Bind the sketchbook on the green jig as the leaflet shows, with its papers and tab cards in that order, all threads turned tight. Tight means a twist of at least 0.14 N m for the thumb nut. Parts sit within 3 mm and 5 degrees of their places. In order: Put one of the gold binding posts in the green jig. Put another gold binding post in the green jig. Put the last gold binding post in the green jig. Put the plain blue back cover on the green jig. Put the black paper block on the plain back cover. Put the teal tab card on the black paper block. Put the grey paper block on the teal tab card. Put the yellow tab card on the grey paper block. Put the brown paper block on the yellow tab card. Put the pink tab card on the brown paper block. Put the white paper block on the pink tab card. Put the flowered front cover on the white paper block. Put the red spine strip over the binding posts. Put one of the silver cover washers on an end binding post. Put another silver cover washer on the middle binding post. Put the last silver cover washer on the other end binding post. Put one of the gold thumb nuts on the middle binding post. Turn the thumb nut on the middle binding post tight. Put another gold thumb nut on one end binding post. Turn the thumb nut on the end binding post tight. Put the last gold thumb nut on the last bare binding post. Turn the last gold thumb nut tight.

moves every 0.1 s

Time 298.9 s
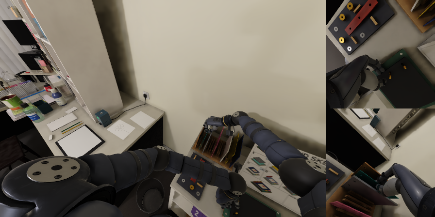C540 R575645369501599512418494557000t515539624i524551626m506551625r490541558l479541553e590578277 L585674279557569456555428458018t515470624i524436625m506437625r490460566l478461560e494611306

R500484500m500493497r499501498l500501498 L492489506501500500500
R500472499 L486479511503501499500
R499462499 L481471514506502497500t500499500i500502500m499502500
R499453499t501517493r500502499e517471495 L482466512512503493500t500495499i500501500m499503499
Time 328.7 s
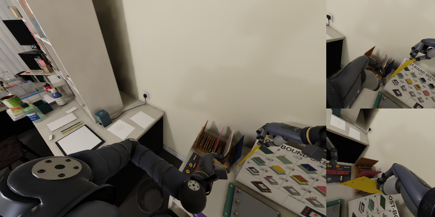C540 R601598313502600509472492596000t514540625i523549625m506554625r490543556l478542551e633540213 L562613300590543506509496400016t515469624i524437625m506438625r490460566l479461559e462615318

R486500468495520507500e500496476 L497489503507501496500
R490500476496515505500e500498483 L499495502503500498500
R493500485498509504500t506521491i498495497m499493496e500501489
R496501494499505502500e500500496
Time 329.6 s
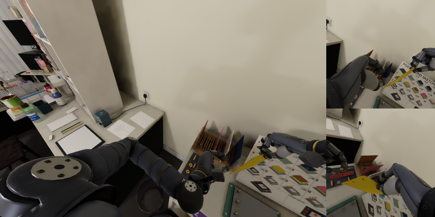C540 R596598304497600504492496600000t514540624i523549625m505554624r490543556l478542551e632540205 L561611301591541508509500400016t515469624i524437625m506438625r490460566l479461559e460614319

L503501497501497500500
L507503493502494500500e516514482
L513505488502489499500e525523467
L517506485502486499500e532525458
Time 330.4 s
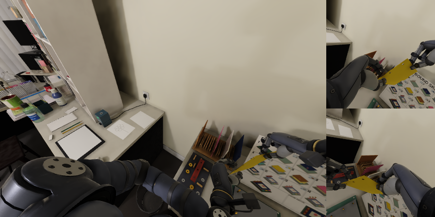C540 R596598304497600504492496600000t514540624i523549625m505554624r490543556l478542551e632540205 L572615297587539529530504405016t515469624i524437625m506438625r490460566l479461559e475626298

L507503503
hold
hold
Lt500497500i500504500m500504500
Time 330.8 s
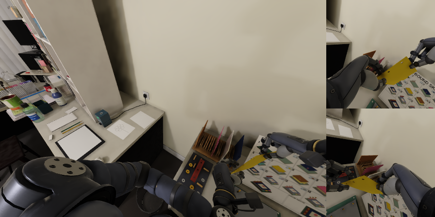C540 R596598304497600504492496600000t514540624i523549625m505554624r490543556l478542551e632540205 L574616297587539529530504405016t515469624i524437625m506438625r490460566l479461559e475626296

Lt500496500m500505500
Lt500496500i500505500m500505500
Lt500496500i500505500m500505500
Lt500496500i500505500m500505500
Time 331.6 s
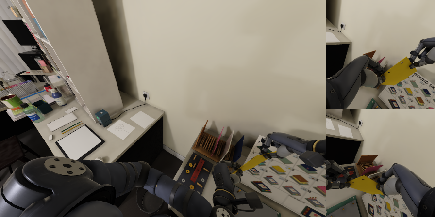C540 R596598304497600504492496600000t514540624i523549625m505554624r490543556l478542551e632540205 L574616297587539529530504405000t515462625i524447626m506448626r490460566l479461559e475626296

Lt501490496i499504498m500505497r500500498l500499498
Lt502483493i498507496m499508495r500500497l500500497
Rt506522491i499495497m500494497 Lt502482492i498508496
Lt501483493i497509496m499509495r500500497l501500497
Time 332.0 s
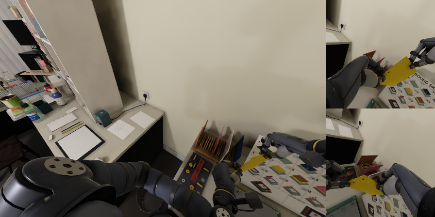C540 R596598304497600504492496600000t514540624i523550625m505554624r490543556l478542551e632540205 L574616297587539529530504405000t516460624i524448625m506449625r490460563l479461557e475626296

Lr500500497
Ll501499498
Li498508497m499508496r500500497l500500498
hold
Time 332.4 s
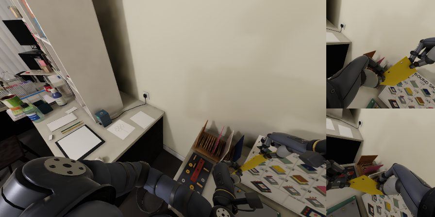C540 R596598304497600504492496600000t514540624i523550625m506554624r490543556l478542551e632540205 L574616297587539529530504405000t515460624i523448625m507449625r490460560l479460554e475626296

L500500500499500500500r500499497l500500498
L500500498497499499500
Rt505517494i499496498m500495498 L501500495495498497500
Rt502506499i500499500m500498500 L502499493492497496500r500499498l500499499
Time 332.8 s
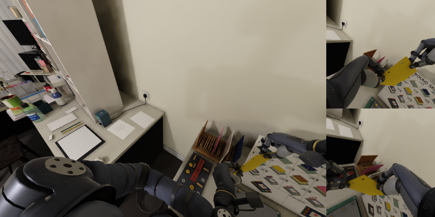C540 R596598304497600504492496600000t514540624i523550625m506554625r490543556l478542551e632540205 L575616296588539528531499405000t515460624i523448625m507449625r490459558l479460552e476627294

Rt500499500i500501500m500501500 L503499491490496495500e510500493
Rt500498500i500502501m500502500 L503499491490496495500e512496498
Rt500497499i500506501m500503499 L503500490490496495500r499499499l500499499e510499493
Rt501497499i500506501m500504499 L502507487488496495500e505504484
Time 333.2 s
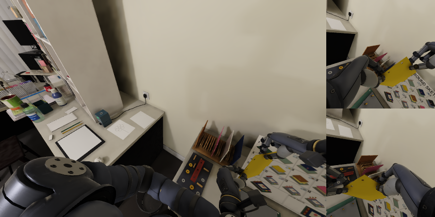C540 R596598304497600504492496600002t513537625i523551626m506556625r490543556l478542551e632540205 L576616292589536528536483408000t515460624i523448625m507449625r490458556l478459551e480627291

Rt501492499i500514500m500508500r500499502l501498502 L501515484486497496500e501507481
Rt501494500i501512501m500505501r500498506l500499503 L501519488485501498500e496504493
Rt501496500i501507499m500502501r500500505l501498506 L503520495484505499500e492500507
Ri501502499r500499503 L504520500484508500500e488501509
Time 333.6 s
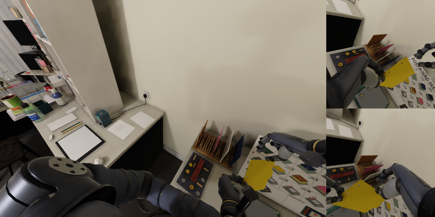C540 R596598304497600504492495600017t515531624i523562627m506563625r490541561l478540555e632540205 L577624287590538519535461415000t515460624i523448625m507449625r490457556l478459551e479629289

Rr500500502l500500503 L504520501485509500500e483505501
Rr500500502l500500502 L503520500485509500500
R499501499r500500502l500500502 L503519500485509500500
R499506499500497500500r500500502 L504519500484509500500
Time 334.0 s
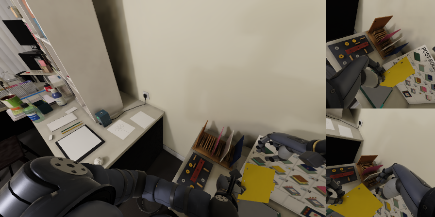C540 R596599304497600504492496600016t515531624i524562626m506562625r490541563l478540558e632540205 L579633286592540498524442422000t515460624i523448625m507449625r490457556l478459551e472630289

R500513501500494500500r500500502 L504518500484508500500
R501520502499492499500m500501500r500500502 L504516499484508500500
R500524502499490499500r500499501 L504515497484508500500e493499507
R499526502500489499500r500499501 L504514496484507500500e494499507
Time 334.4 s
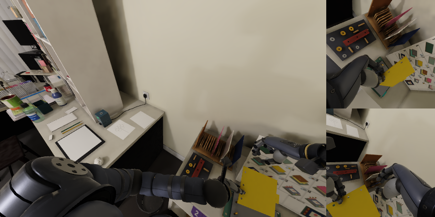C540 R596607304497600503480497598016t515531624i524562626m506562625r490541566l478539559e633542207 L581640285590537477515424437000t515460624i523448625m507449625r490457556l478459551e468631291

R499526502500489499500 L503513496484507500500e495499505
R499526501499489499500 L503512496484507500500e496499505
R500527501499489499500 L504513496483507500500e497498507
R500527502500489499500 L504514496483507499500e498496511
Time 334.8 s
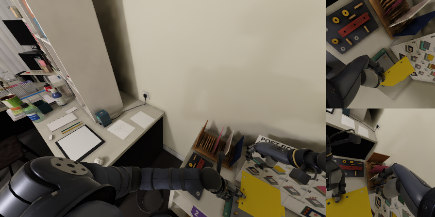C540 R596618305498600501464498593017t515531624i524562626m506563625r490540566l478539559e633546212 L583646282587529459509410456000t515460624i523448625m507449625r490457556l478459551e466630293

R500526502500489499500 L504513496484506499500e499495511
R500525502500489499500 L504513495484506500500
R499525502499489499500 L503514495483507500500
R499521501499490499500 L504515495484507500500
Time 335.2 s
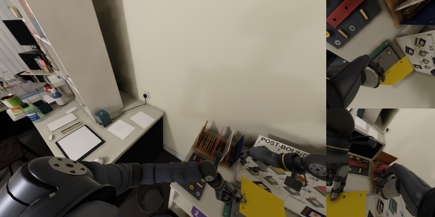C540 R596630306500600500449500586017t515531624i524562626m506563625r490540566l478539559e633551217 L584651279582516446506402480000t515460624i523448625m507449625r490457556l478459551e467629296

R500516501500493500500 L504517496485506500500
R500508501 L503523497489505500500
R500502500500499500500 L501528498494503499500
L500526499497501500500
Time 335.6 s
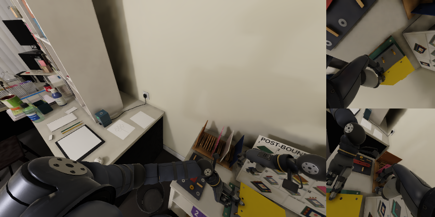C540 R596634306500600500443500582017t515531624i524562626m506563625r490540566l478539559e633554219 L585661278578506438504400496000t515460624i523448625m507449625r490457556l478459551e469629295

L499519499
L499511500
hold
hold
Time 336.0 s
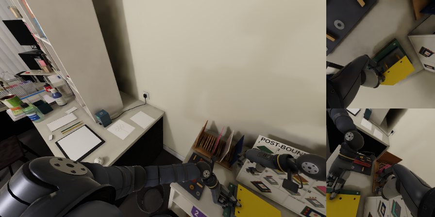C540 R596634306500600500443500582017t515531624i524562626m506563625r490540566l478539559e633554219 L586666278578505438504400497000t515460624i523448625m507449625r490457556l478459551e470629293

L500499499
hold
L500500500502500498500
L500501500504500497500i499508497m498509496
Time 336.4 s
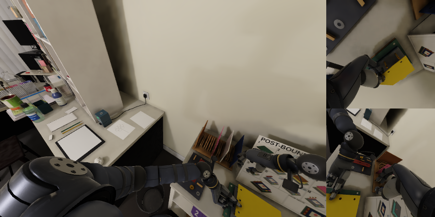C540 R596634306500600500443500582017t515531624i524562626m506563625r490540566l478539559e633554219 L586666278578505438503400496000t515460624i523448625m507449625r490457556l478459551e470629293

L500502500506500500500
L500501500507500503500
L501500500508500507500m500507496
L501500499509500511500
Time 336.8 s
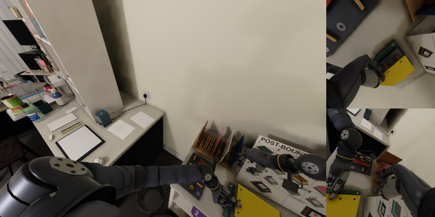C540 R596634306500600500443500582017t515531624i524562626m506563625r490540566l478539559e633554219 L586667278578513439506401487000t515460624i524448625m505450625r490457556l478459551e471629294

L501499500509500512500e514492510
L501499500508500512500
L500499500506500509500
L500499500504500506500
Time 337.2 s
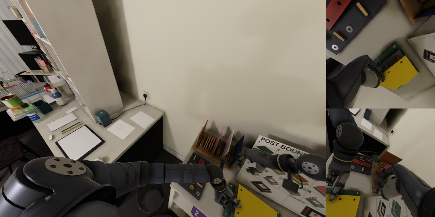C540 R596634306500600500443500582017t515531624i524562626m506563625r490540566l478539559e633554219 L586668278574535442524406474000t515460624i524448625m506449625r490457556l478459551e476626297

hold
hold
hold
hold
R497500506501499499500t500501500i500498500m500499500e499498507 L500502500501500501500
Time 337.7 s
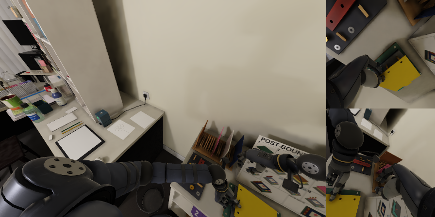C540 R596634306500600500443500582017t515531624i524562626m506563625r490540566l478539559e633554219 L586668278573538442526407473000t515460624i524448625m506449625r490457556l478459551e477625297

R492500515501498499500t501507499i500495499m500497499r500500499l501500499e497497518 L500504499
R486500529502495499500t500502500i500498500m500499500r500501500l501500500e495501529 L500504500502500502500
R482501540503493499500t501507498i499496499m500496499r500500498l500500499e491505538 L500504501503500505500
R479501545504493498500t499498500i500502500m500500501r500500501l500500501 L501503500505500508500e514491507
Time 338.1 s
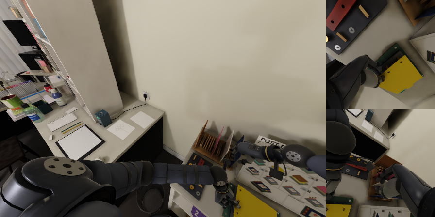C540 R592635315501600502438499579010t516535624i524559625m506561625r490540566l479539559e631555231 L586670278571541443529409470000t515460623i524448625m506449625r490457556l478459551e479625297

R479501546504493498500t499498501 L501502499507500510500e519487512
R479501545504492498500r500500501 L501500499507500509500
R479500545504492498500 L500500500505500507500t501485494m500509495e514490506
R479500545505493498500 L500500499503500504500
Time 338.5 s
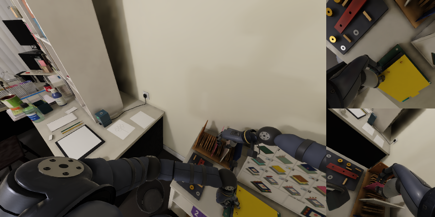C540 R581635338503600508429496570013t515533624i524561625m506561626r490540566l479539560e622559249 L586671278565556448541417462000t515459623i524447625m506448625r490457556l478459551e486620301

R478501546505493498500
R478501546504493498500
R479501546504493498500e465514537 Lm498510494
R483503545504493498500e460515537
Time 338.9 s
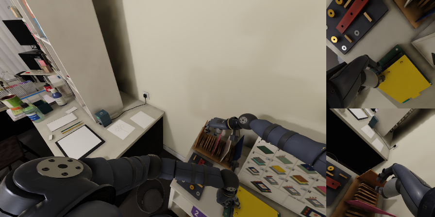C540 R572635359504599515421494561013t515533625i524561625m506561626r490540566l479539560e609567266 L586671278564557449542418461000t515459623i524447626m507448625r490457556l478459551e487619301

R487506542504494499500e457517533
R494509531
R500509519
R503505508
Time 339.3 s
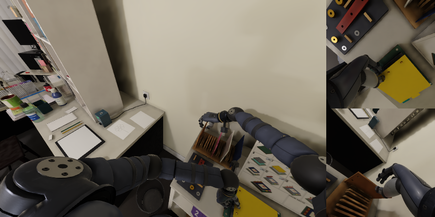C540 R568638372504598518418493557013t515533625i524561625m506561626r490540566l479539560e593573277 L586671278564557449542418461000t515459623i524447626m505448625r490457556l478459551e487619300

R502501502
hold
hold
R499506499 L500501500499499501500t501489496i498507497m500507496e503497503
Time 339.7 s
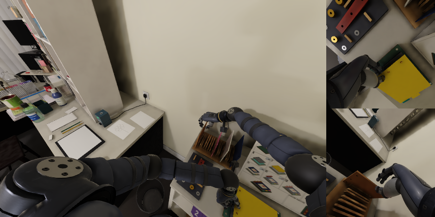C540 R569639373504598518418493557013t515533625i524561625m506561626r490540566l479539560e592573277 L586671278564557449542418461000t515459623i524447626m505448625r490457556l478459551e487619301

R499512499 L500502500498498502500t500496499i499502499m500502499e504495504
R499515499 L501502500499498502500t500501500i500499500m500499500
R500513500t500505500i500496500m500495500 L500502499500499502500t500502500i500498500m500498500e505494505
R500508499t500506500m500494500 L498499501502500503500t500503500i500497500m500497500e506491509
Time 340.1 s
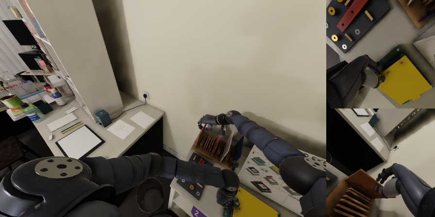C540 R568645373504598518418493557011t515534625i524560625m506560626r490540566l479539560e590577278 L586672277564558449545419463000t515461624i524445626m505446626r490457556l478459551e488617303

Rt500506500i500495500 L495497504504500505500t500504500i500496500m500497500e506491509
Rt500505500i500495500m500494499 L494497503504500505500t500510500i500491499m500491499r500500503l500500503e505491508
Rt500500499i500495500m500499499 L495498502504500505500t500507501i500492500r500501504l500501503e505491507
Rt500502499i500498500m500498499 L496499502503500504500i500495500r500502507l501502506
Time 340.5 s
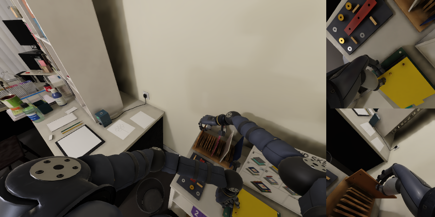C540 R568645373504598518418493557002t515537625i524555626m506555626r490540566l479539560e590577277 L584671279559565453551424459016t515469624i524438625m505438625r490458558l478459553e491613306

Rt501511497i499498499m500496498r500500499l500500499 L498501501502500504500m501498500r500501504l501501503
Rt502518494i498495497m500493497r500500497l500500497 L501502500502501503500r500500504
Rt502522492i498492496m499491496l501500497 L502504499r500500502l500500502
Rt502520492i498491496m499490495r500500497 L502505499r500500502
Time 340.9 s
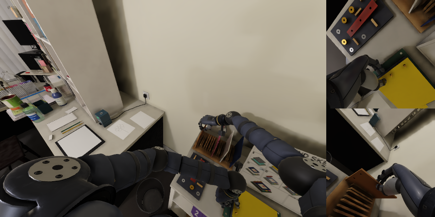C540 R568645373504598518418493557000t515540624i523555625m506555626r490540564l479539557e590577277 L584672279556569455553428456019t515470625i524436625m506436625r490459563l478460556e493612305

Rr500500497l501501498 L502505499r500500502
Rt502519493l500500498 L502504499l501500502
Rr500500497l500500498 L502504500
Rr500500497l500500498 L502503500r500501501
